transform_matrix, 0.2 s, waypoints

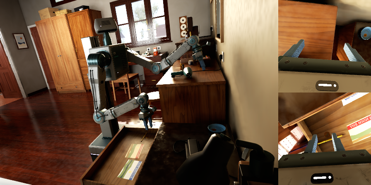R 414 -299 90, 7 -3 -100, -33 -94 0, 40. L 788 42 412, 29 0 -96, 0 -100 0, 110. Camera 789 -1286 678, -36 88 -30, 93 33 -16
right matrix: 0.941 -0.330 0.073 0.414 -0.328 -0.944 -0.029 -0.299 0.078 0.004 -0.997 0.090; gripper: 0.040
left matrix: 0.956 0.002 0.292 0.788 0.004 -1.000 -0.004 0.042 0.292 0.005 -0.956 0.412; gripper: 0.110

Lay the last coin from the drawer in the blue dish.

right matrix: 0.992 -0.126 0.026 0.397 -0.126 -0.992 -0.007 -0.299 0.027 0.003 -1.000 0.061
left matrix: 0.956 0.002 0.292 0.788 0.003 -1.000 -0.004 0.041 0.292 0.004 -0.956 0.411
